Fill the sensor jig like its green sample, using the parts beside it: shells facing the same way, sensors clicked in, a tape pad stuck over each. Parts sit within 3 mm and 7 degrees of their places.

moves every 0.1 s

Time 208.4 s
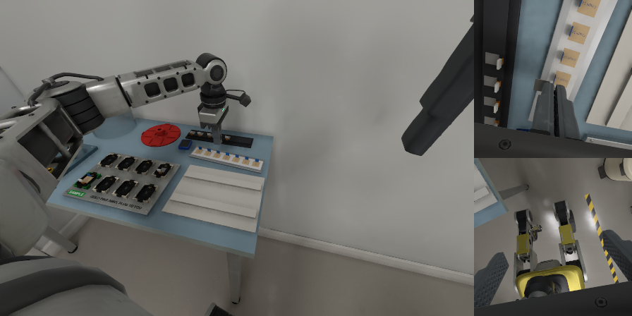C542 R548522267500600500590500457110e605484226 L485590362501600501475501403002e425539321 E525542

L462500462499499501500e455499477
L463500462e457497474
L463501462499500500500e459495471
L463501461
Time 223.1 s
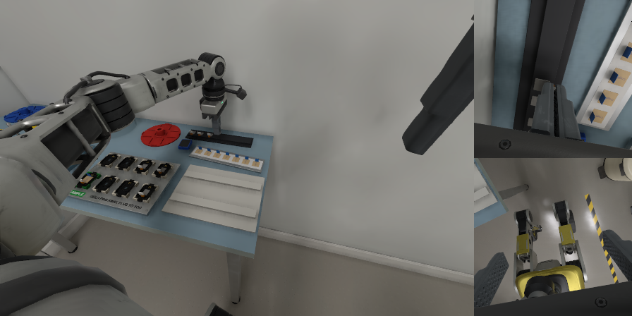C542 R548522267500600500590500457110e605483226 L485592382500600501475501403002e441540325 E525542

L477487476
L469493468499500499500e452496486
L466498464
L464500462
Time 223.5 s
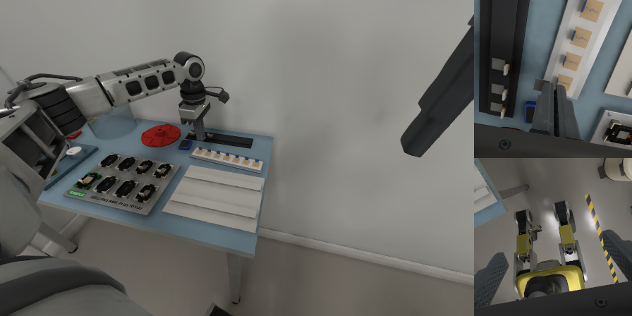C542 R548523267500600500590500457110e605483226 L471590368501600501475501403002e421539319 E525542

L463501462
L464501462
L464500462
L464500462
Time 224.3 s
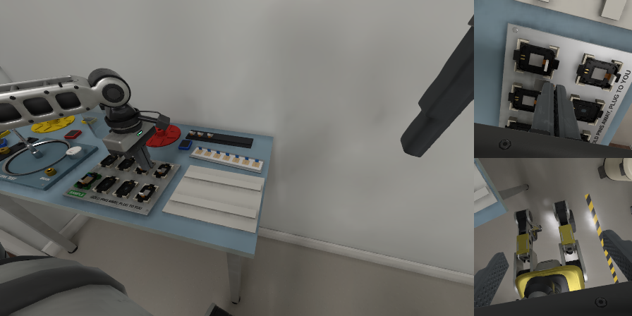C542 R548522267500600500590500457110e605483226 L439590334501600501476501403002e387532288 E525542

L465502464e479489452
L471507469
L478511476
L488508487
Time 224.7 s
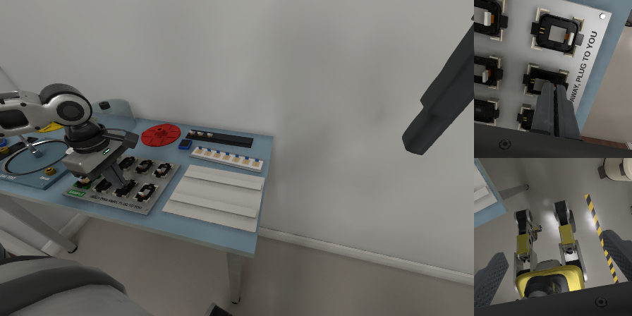C542 R548522267500600500590500457110e605483226 L427593322501600500476500403002e380527269 E525542

L496503496
hold
hold
L499504501
L499508501
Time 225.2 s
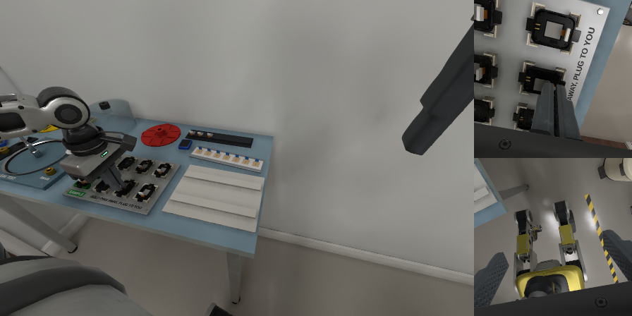C542 R548522267500600500590500457110e605483226 L427594322501600500475500403002e380527268 E525542

L499508500500500501500
L500506500
L500507500
L500509500
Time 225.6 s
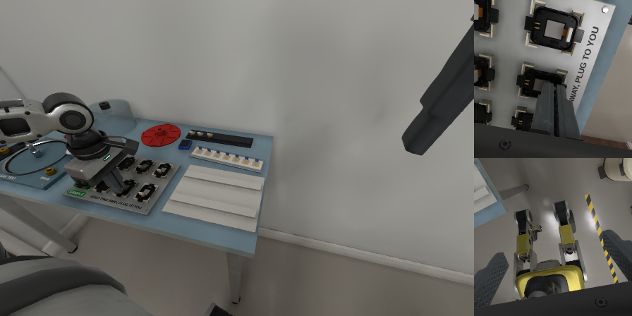C542 R548522267500600500590500457110e605483226 L426596322500600501476500403002e380527269 E525542

hold
hold
L500502500
L500497500
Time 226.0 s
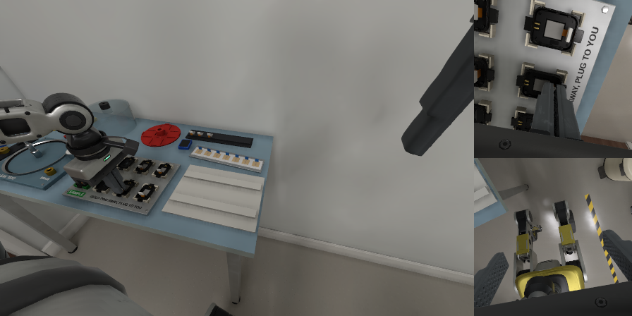C542 R548522267500600500590500457110e605483226 L426596322500600500476500403002e380527269 E525542

L500496500
hold
hold
hold
L500502500
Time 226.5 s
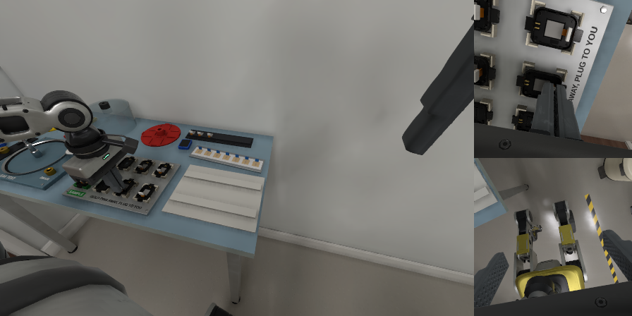C542 R548522267500600500590500457110e605483226 L426595322500600500475500403002e380526269 E525542

L500503500500500500513
L500503500
hold
hold
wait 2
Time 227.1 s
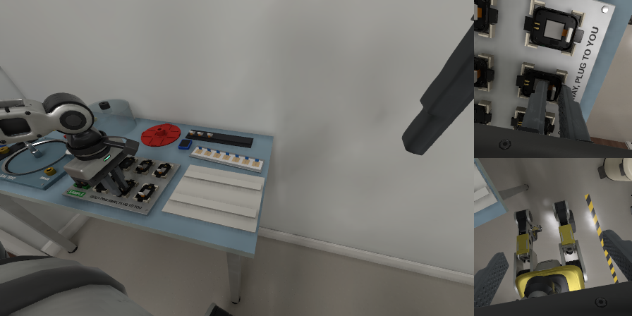C542 R548522267500600500590500457110e605483226 L426596322500600500475500403015e380526269 E525542

L500491500
L502483502
L510484513
L519490525500499500500
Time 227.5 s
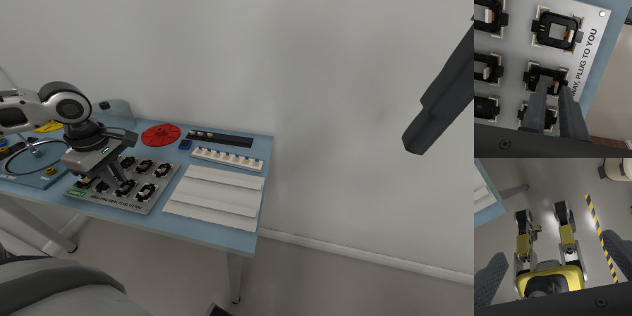C542 R548522267500600500590500457110e605483226 L428591325500600500475500403015e381527271 E525542

L526496533
L530499537
L531500538
L531500539
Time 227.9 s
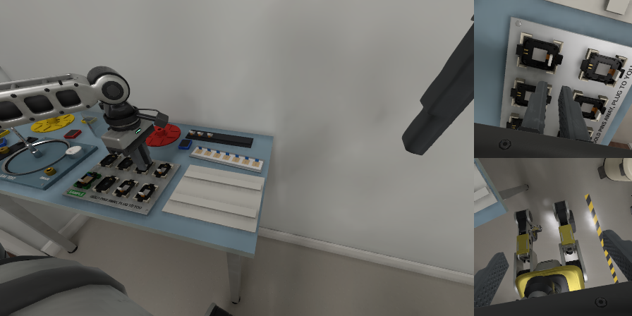C542 R548522267500600500590500457110e605483226 L441590340500600500476500403015e389533291 E525542

L531500539e528509540
L531500538501499499500
L531500539
L531500539
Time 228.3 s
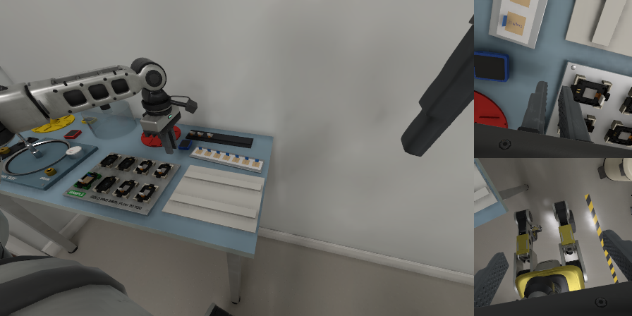C542 R548522267500600500590500457110e605483226 L455590357500600500477500403015e403537307 E525542

L531500539
L530500538
L530500538
L530501538501499500500
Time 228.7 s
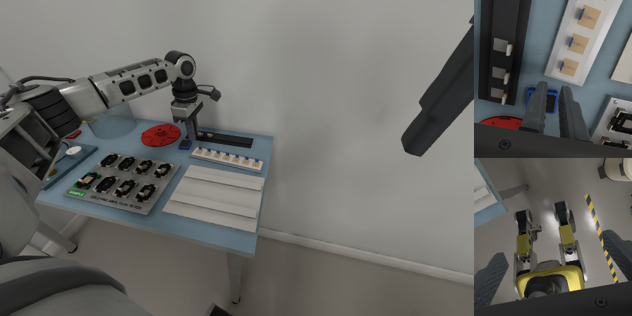C542 R548522267500600500590500457110e605483226 L469590374500600500477500403015e421540320 E525542

L525506533e544499517
L519510525e535498511
L510508514
hold
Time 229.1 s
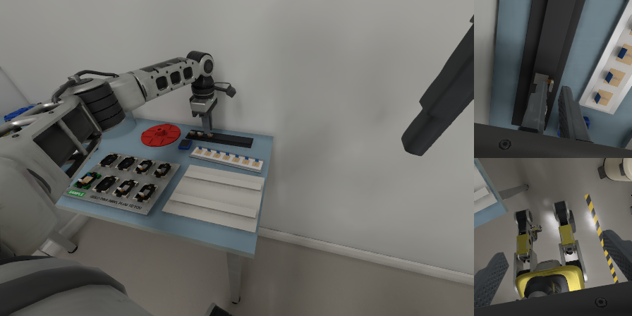C542 R548522267500600500590500457110e605483225 L477593384500600500478500402015e437539325 E525542

hold
hold
hold
hold
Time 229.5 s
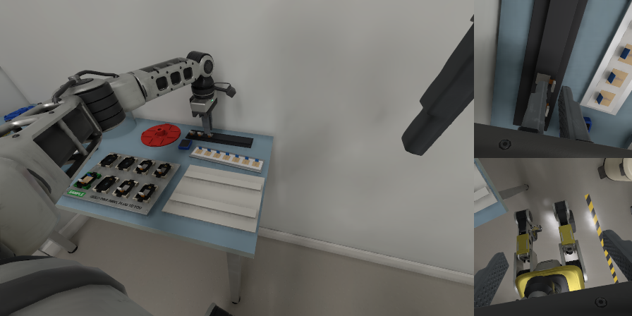C542 R548522267500600500590500457110e605483226 L477593385500600500478501402015e437539325 E525542

L500508500500501501500
L500514500499503501500
L500512500
L499505500
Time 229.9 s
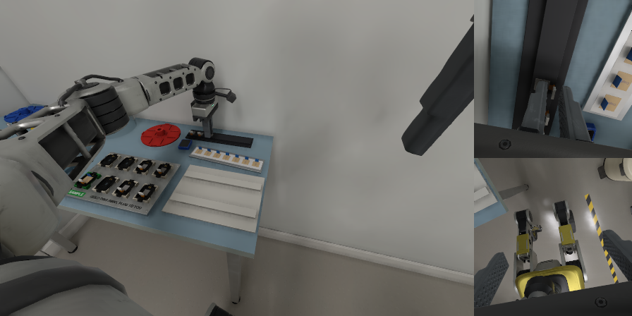C542 R548522267500600500590500457110e605483225 L477597385500600499476499403015e438541325 E525542

hold
hold
L500500500501500500485
hold
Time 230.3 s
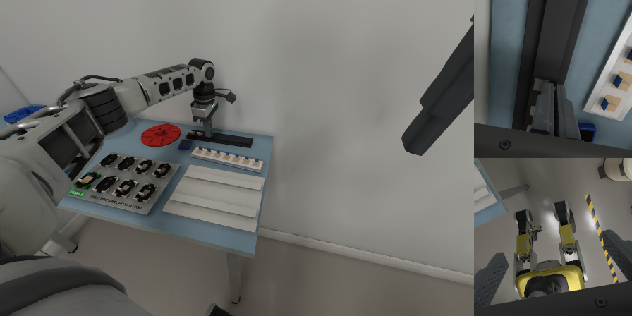C542 R548522267500600500590500457110e605483226 L477597385500600500475500403002e437541325 E525542

hold
hold
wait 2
L500491500
L498482499
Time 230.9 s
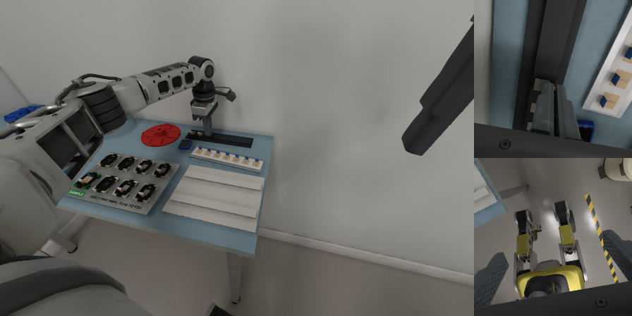C542 R548522267500600500590500457110e605483225 L477594385500600501476500403002e437540325 E525542

L487482492
L473487483
L463493476
L459498473
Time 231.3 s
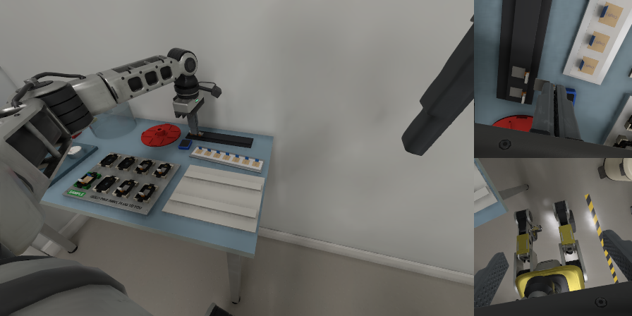C542 R548522267500600500590500457110e605483226 L467590378500600501475501403002e423539320 E525542

L458500472
L458500472
L457501472
L457500473499500500500
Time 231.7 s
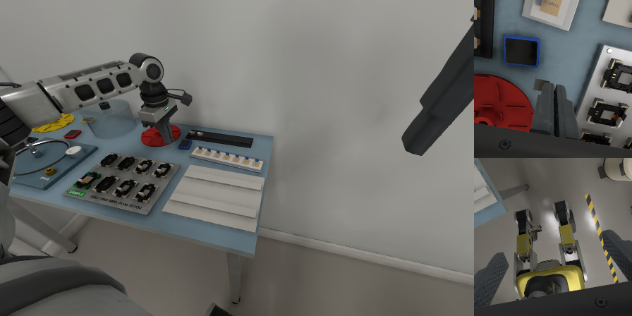C542 R548522267500600500590500457110e605483226 L445590364500600501476501403002e404538308 E525542

L458500473
L458500473
L457501472
L458502473
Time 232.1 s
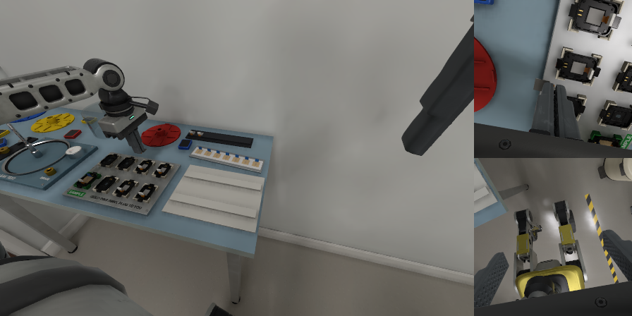C542 R548522267500600500590500457110e605483226 L426590352500600501476500403002e390534293 E525542

L465507477
L474511483
L486508491
L495503497
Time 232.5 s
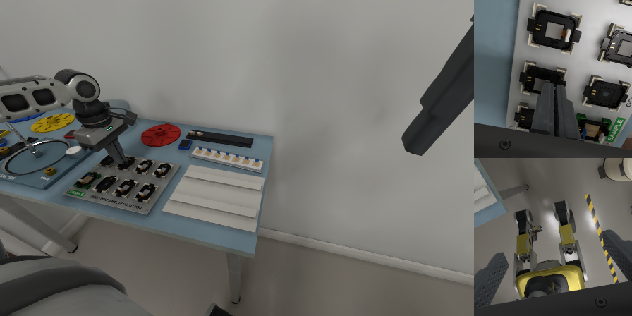C542 R548522267500600500590500457110e605483226 L417593346500600500476500403002e384530282 E525542

hold
hold
L501504501
L501508501
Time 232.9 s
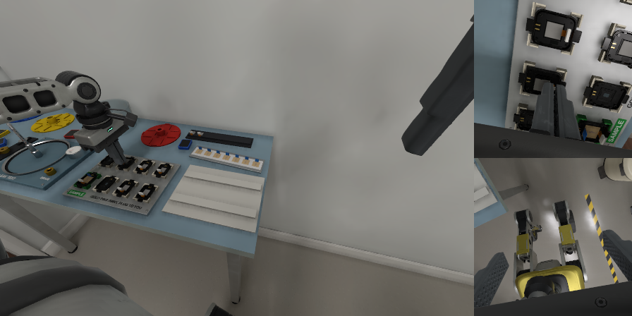C542 R548522267500600500590500457110e605483226 L417595346500600500475500403002e384530282 E525542

L500508500
L500506500
L500507500
L500509500
